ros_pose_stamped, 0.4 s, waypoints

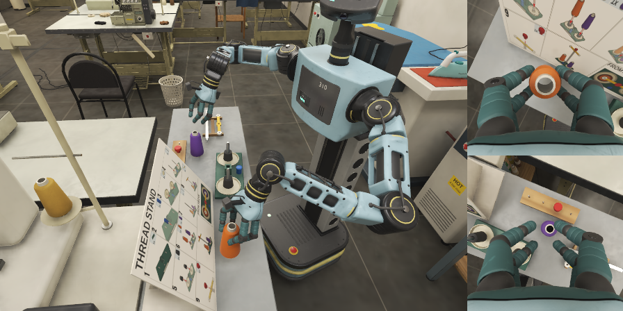R 483 -220 191, 44 2 -90, 4 -100 0, 25, tips 18 -21 131, 19 21 131, -19 21 131, -19 -20 131. L 558 271 134, 48 6 -88, 11 -99 0, 29, tips 19 22 130, 19 -23 130, -19 -24 130, -19 24 130. Base. Camera 725 631 754, -32 -68 -66, -91 42 1
right_pose: {position: {x: 0.4827, y: -0.2198, z: 0.1913}, orientation: {x: -0.974, y: -0.020, z: -0.227, w: 0.005}}
right_gripper: {position: 0.0252}
right_thumb: {thumb_x: 0.0181, thumb_y: -0.0207, thumb_z: 0.1313}
right_index: {index_x: 0.0186, index_y: 0.0208, index_z: 0.1309}
right_middle: {middle_x: -0.0186, middle_y: 0.0208, middle_z: 0.1313}
right_ring: {ring_x: -0.0186, ring_y: -0.0204, ring_z: 0.1310}
left_pose: {position: {x: 0.5582, y: 0.2710, z: 0.1336}, orientation: {x: -0.967, y: -0.054, z: -0.249, w: 0.015}}
left_gripper: {position: 0.0290}
left_thumb: {thumb_x: 0.0187, thumb_y: 0.0222, thumb_z: 0.1300}
left_index: {index_x: 0.0186, index_y: -0.0231, index_z: 0.1301}
left_middle: {middle_x: -0.0186, middle_y: -0.0235, middle_z: 0.1300}
left_ring: {ring_x: -0.0186, ring_y: 0.0235, ring_z: 0.1303}
base: {forward: 0.0000, left: 0.0000, turn_left: 0.000}

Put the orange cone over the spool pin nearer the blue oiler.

right_pose: {position: {x: 0.4826, y: -0.2203, z: 0.1913}, orientation: {x: -0.974, y: -0.020, z: -0.227, w: 0.005}}
right_gripper: {position: 0.0250}
right_index: {index_x: 0.0186, index_y: 0.0206, index_z: 0.1313}
right_ring: {ring_x: -0.0186, ring_y: -0.0208, ring_z: 0.1311}
left_pose: {position: {x: 0.5099, y: 0.1475, z: 0.2037}, orientation: {x: -0.956, y: 0.150, z: -0.247, w: -0.041}}
left_gripper: {position: 0.0141}
left_thumb: {thumb_x: 0.0182, thumb_y: 0.0132, thumb_z: 0.1277}
left_index: {index_x: 0.0186, index_y: -0.0068, index_z: 0.1247}
left_middle: {middle_x: -0.0186, middle_y: -0.0075, middle_z: 0.1247}
left_ring: {ring_x: -0.0186, ring_y: 0.0062, ring_z: 0.1244}
base: {forward: -0.0001, left: 0.0000, turn_left: 0.000}
